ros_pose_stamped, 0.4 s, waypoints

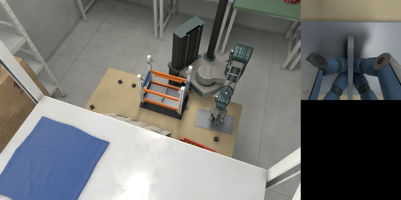R 301 -132 34, 0 0 -100, -99 16 0, 10, tips 0 -16 157, 14 0 157, 0 14 158, -16 0 156. Base. Camera 628 -901 1481, -43 31 -85, 63 78 -4
pose: {position: {x: 0.3013, y: -0.1319, z: 0.0344}, orientation: {x: -0.647, y: 0.763, z: 0.000, w: 0.000}}
gripper: {position: 0.0103}
thumb: {thumb_x: 0.0000, thumb_y: -0.0156, thumb_z: 0.1569}
index: {index_x: 0.0140, index_y: 0.0000, index_z: 0.1566}
middle: {middle_x: 0.0000, middle_y: 0.0137, middle_z: 0.1575}
ring: {ring_x: -0.0160, ring_y: 0.0000, ring_z: 0.1564}
base: {forward: 0.0000, left: 0.0000, turn_left: 0.000}

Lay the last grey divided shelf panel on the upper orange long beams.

pose: {position: {x: 0.3015, y: -0.1320, z: 0.0560}, orientation: {x: -0.646, y: 0.763, z: 0.001, w: 0.000}}
gripper: {position: 0.0000}
thumb: {thumb_x: 0.0000, thumb_y: -0.0010, thumb_z: 0.1489}
index: {index_x: -0.0069, index_y: 0.0000, index_z: 0.1438}
middle: {middle_x: 0.0000, middle_y: -0.0101, middle_z: 0.1435}
ring: {ring_x: 0.0048, ring_y: 0.0000, ring_z: 0.1435}
base: {forward: 0.0006, left: 0.0000, turn_left: 0.001}
